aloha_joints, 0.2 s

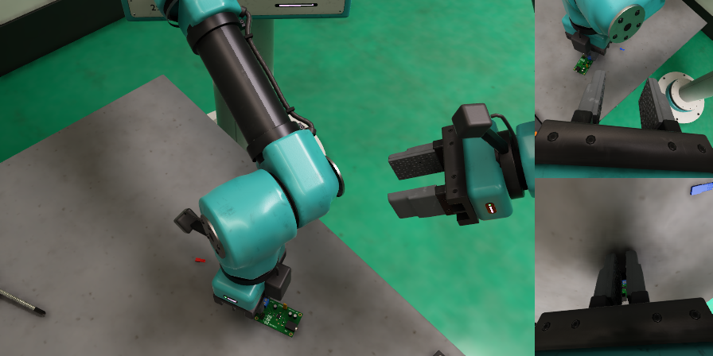R joints -20 78 44 -19 65 -33, 810 26 16, 1 3 -100, -89 47 0, 10. L joints 4 58 46 38 91 74, 764 196 198, -15 -85 -50, -99 17 0, 42. Camera 1102 35 685, -59 2 -81, 3 100 0
[0.070, 1.006, 0.795, 0.666, 1.582, 1.290, 0.44, -0.347, 1.359, 0.771, -0.339, 1.138, -0.578, 0.10]

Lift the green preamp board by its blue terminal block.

[0.070, 1.006, 0.795, 0.666, 1.582, 1.290, 0.44, -0.347, 1.358, 0.772, -0.340, 1.137, -0.578, 0.00]
